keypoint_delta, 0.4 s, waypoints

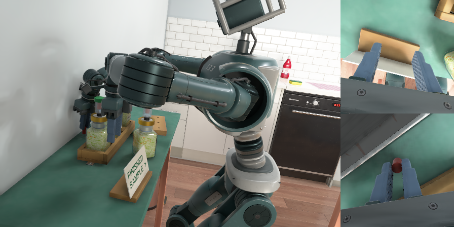R -302 439 1065, -17 98 11, 51 -1 86, 15. L -128 333 762, 0 100 0, 14 0 99, 47. Base. Camera 485, 4 31 95, 99 -11 0

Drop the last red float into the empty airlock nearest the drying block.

R538344525502500505497500496 L500500500 B500500500
